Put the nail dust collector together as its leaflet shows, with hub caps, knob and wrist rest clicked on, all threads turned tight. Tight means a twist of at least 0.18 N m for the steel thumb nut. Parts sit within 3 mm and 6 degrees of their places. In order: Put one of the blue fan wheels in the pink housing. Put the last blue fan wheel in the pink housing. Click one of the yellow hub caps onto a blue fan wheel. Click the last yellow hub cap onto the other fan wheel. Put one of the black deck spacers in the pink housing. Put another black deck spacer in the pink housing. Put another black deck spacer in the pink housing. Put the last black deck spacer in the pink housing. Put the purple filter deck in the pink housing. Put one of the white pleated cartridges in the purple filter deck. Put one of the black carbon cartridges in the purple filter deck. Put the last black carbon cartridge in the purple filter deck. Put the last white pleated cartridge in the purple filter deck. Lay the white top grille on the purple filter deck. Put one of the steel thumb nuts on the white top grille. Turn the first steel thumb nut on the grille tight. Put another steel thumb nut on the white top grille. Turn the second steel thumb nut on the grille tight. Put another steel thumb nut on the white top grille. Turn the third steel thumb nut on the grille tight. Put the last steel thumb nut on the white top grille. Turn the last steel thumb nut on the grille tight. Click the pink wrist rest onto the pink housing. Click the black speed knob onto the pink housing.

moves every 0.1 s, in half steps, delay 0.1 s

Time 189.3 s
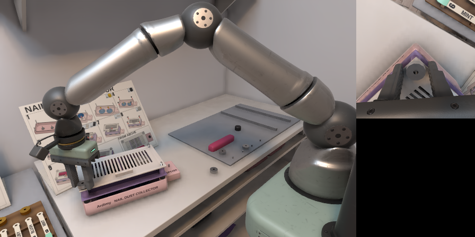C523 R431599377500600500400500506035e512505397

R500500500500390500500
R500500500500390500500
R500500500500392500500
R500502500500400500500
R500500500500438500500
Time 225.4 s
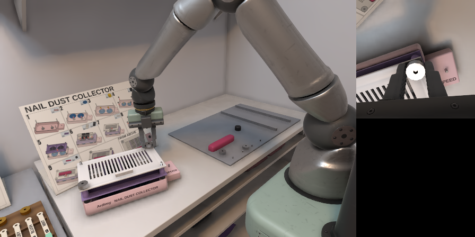C523 R469599428500600501600500495026e527486384

R501500501500608500500
R501500501500610500500
R501500501500610500500e480516461
R501500501500610500500
R501500501501608499500
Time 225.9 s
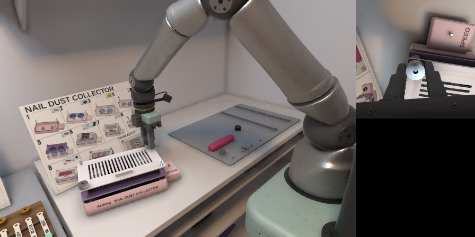C523 R469599428500600500545500411026e522490375

R501500501501602499500
R501500501500562500500
R501500501500520500500
hold
hold
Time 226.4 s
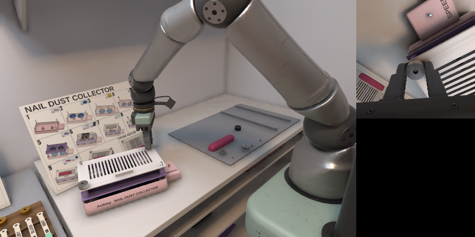C523 R469599428500600500498500400026e520492370

R501500501500500500510
R501500501500500500509
hold
hold
R499500499500474500500
R499500499500430500500
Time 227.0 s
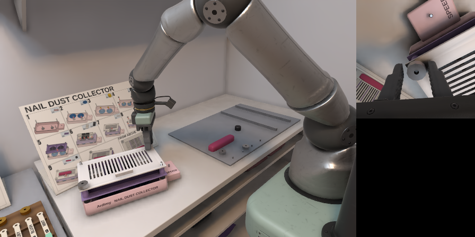C523 R469599428500600500500500400035e520492371

R500500500500400500500
R501500501500392500500
R500498500500390500500
R501500499500390500500
R500500500500390500500
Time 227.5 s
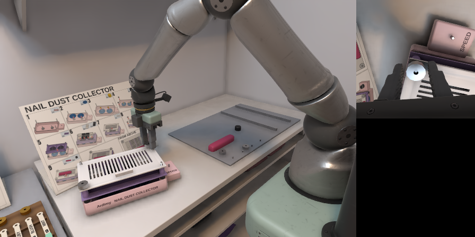C523 R469599428500600500582500443035e526487381

R500500500500390500500
R499498499500392500500
R500500500500392500500e512494524
R499500501500390500500
R500500500500390500500
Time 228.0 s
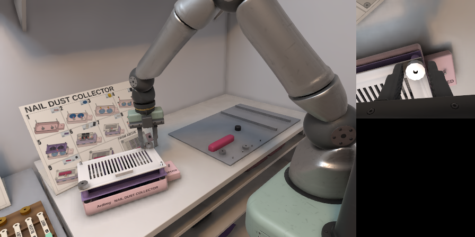C523 R469599428500600500590500544035e530485389

R500500500500392500500
R500500500500390500500
R500500500500390500500
R500500500500392500500
R500500500500392500500
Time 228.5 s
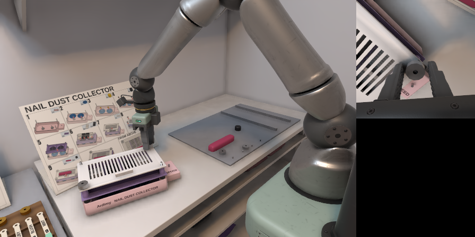C523 R469599428499600500506500600035e534484397

R500500500500390500500
R500500500500390500500
R500500500500390500500
R500500500500390500500e509502521
R500500500500390500500
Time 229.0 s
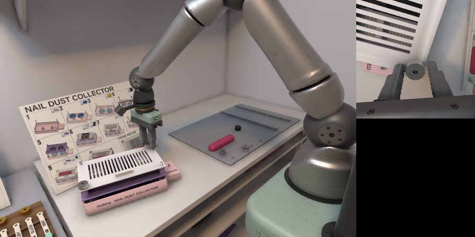C523 R469599428500600500416500554035e537484405

R501500499500392500500
R501500501500392500500
R500502500500390500500
R500502500500390500500
R500500500500416500500
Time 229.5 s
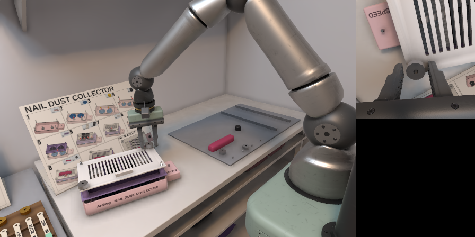C523 R469599428500600500411500453035e540486414

R500500500500462500500
R500500500500492500485
hold
hold
hold
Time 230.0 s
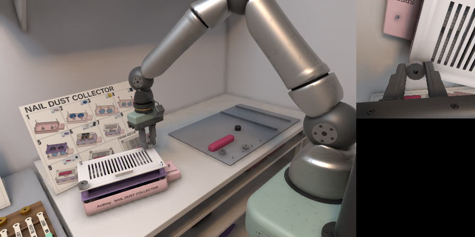C523 R469599428501600500428500431026e541486415

R500500500500526500500
R500500500500570500492
R500500500500600500500
R500500500500610500500
R500500500500610500500
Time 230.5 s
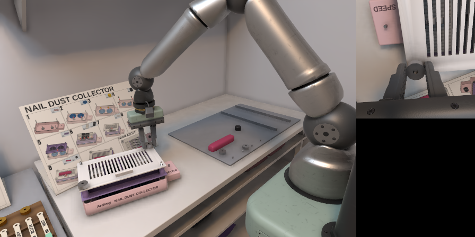C523 R469599428500600500402500481026e539485410

R500500500500608500500
R500500500500610500500e487494463
R500500500500610500500
R500500500500610500500
R500500500500610500500
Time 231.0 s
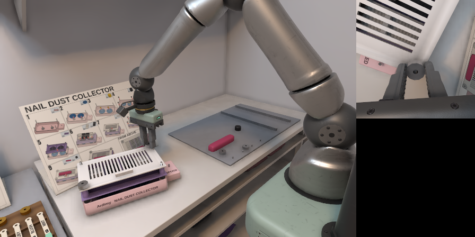C523 R469599428500600499435500576026e535484401

R500500500500608500500
R500500500500608500500
R500500500500610500500
R500500500500610500500
R500500500500610500500
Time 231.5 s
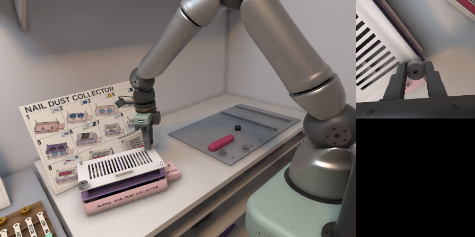C523 R469599428499600500534500594026e532484393

R500500500500610500500
R500500500500610500500
R500500500500610500500e481508466
R500500500500608500500
R500500500500608500500
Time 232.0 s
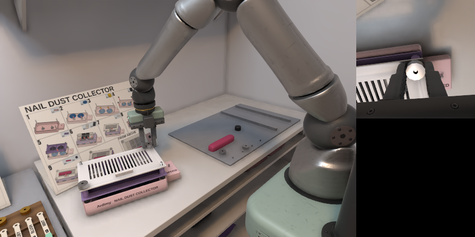C523 R469599428500600501599500516026e528486385

R501500501500610500500
R501500501500610500500
R501500501500610500500
R501500501500610500500
R501500501500610500500e480520461
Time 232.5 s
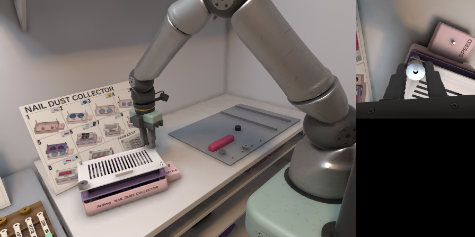C523 R469599428500600500563500422026e523489376

R501500501500608500500
R500500500500584500500
R500500500500540500500
hold
hold
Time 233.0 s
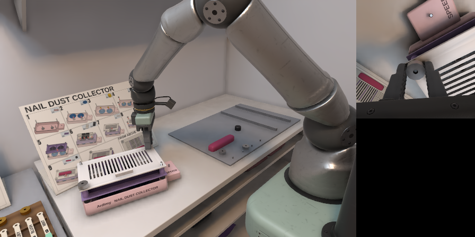C523 R469599428500600500498500400026e520492370

R501500501500500500510
R501500501500500500509
R500500500
hold
R500500500501492499500
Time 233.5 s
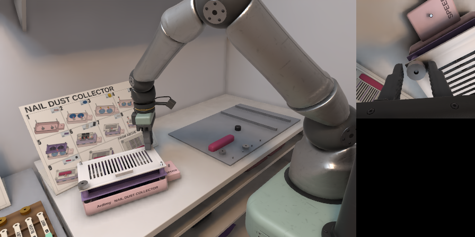C523 R469599428500600500497500400035e520492370

R500500500501452499500
R500500500500412500500
R500500500499394499500
R500500500499390499500
R500500500500390500500
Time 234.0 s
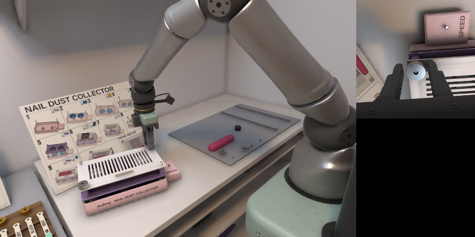C523 R469599428501600501560500420035e524489378

R500500500500390500500
R500498500500392500500
R500498500500392500500
R500500500500390500500e512492527
R500502500499390499500
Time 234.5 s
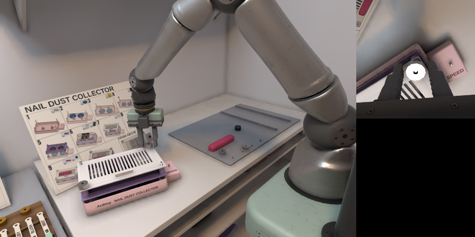C523 R469599428500600501599500513035e528485386

R499500499499390499500
R500498500500392500500
R500500500500392500500
R500500500500390500500
R500500500500390500500
